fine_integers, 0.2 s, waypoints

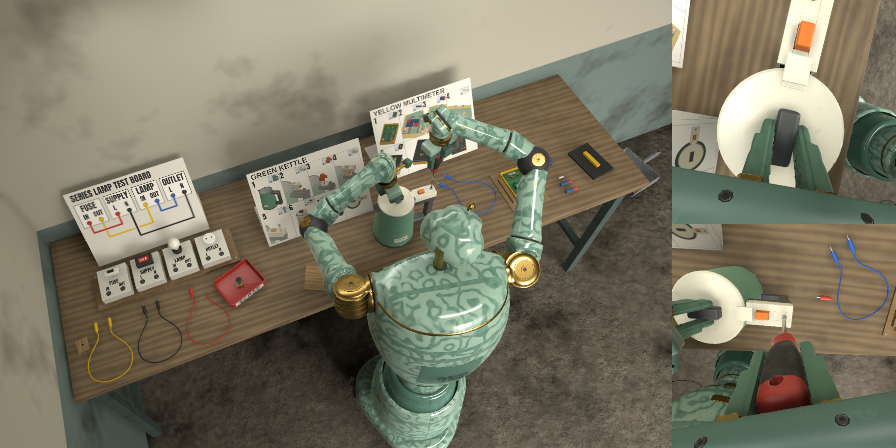R 493 -110 360, 1 -1 -100, 47 -88 1, 32. L 470 17 226, 5 -30 -95, -98 -18 1, 19. Base. Camera -588 352 1862, 52 -6 -85, -17 -99 -3
49259,-10973,36014,30371,7546,113,3189,46968,1680,22566,22388,-18711,3462,1886,0,0,0

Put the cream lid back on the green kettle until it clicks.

49224,-10927,35694,31354,-573,-4,0,46979,1620,22541,22436,-18635,3391,8,16,3,10
